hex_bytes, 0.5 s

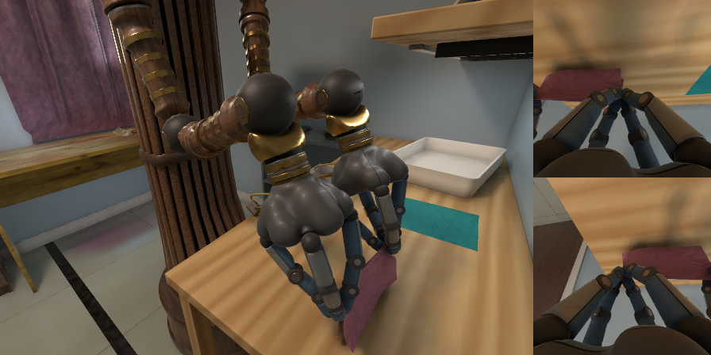R 81 296 246, 30 90 -32, 95 -31 2, 0, tips 0 -8 182, 12 -1 181, -1 11 181, -11 1 182. L 211 295 368, 30 90 -32, 8 31 95, 3, tips 0 10 182, 11 1 182, 0 -12 181, -8 -1 183. Base. Camera 1178, -1 40 92, 100 4 0

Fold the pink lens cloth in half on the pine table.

8047F877F7B57AA7F6FFF80080080080080080080080080080080080080E80977B85C7BB802FFF800800800800800800800800800800800800800800800
